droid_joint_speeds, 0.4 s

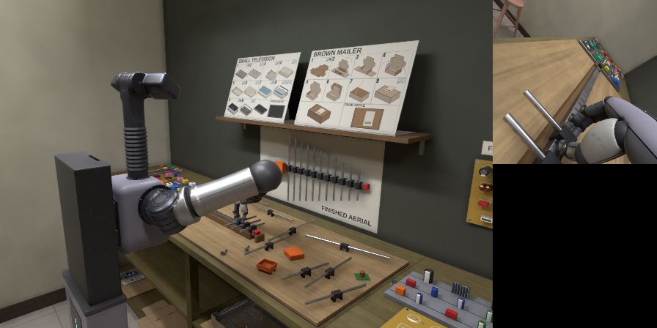R joints 119 38 53 104 -34 -40 -57, 447 2 62, -2 6 -100, 0 100 6, 11, tips 12 28 104, 20 51 105, 5 51 104, -8 36 47. Torso joints 680. Base. Camera -330 -981 572, 62 75 -22, 77 -63 0

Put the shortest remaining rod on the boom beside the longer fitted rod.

[0.02, 0.00, 0.00, 0.01, 0.01, -0.01, 0.01, 0.80, -0.006, -0.043, 0.014, 0.003, 0.027, 0.008, 0.001, 0.025, 0.008, 0.000, 0.000, 0.000, 0.000, 0.000, 0.000, 0.000]
